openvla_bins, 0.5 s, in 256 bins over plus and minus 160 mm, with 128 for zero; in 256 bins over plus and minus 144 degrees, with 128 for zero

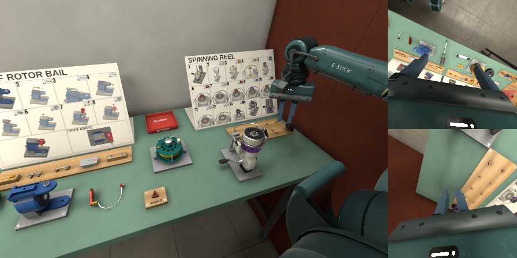R 303 -35 549, 10 84 53, -84 -22 50, 18. L -489 44 90, 0 79 62, -88 30 -38, 110. Base. Head -29 38. Camera 444, 0 -79 -62

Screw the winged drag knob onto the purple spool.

193 129 190 144 146 149 50 128 128 128 128 128 128 255 128 128 128 128 128
